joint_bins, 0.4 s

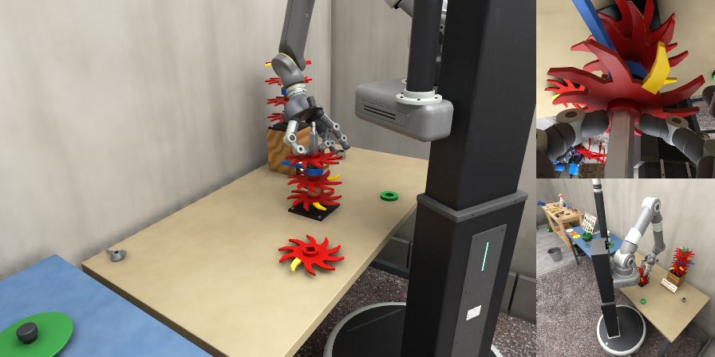R joints -37 37 -6 126 9 55 78, 279 212 191, -50 -3 -87, 12 -99 -4, 31, tips 0 -30 160, 30 94 176, 0 24 161, -30 94 176. Torso joints 882. Base. Camera -684 760 601, 85 -35 -41, -40 -91 -6

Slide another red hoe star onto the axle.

128 129 128 127 128 128 128 45 128 110 138 128 128 128 128 153 144 128 128 128 128 128 128 128
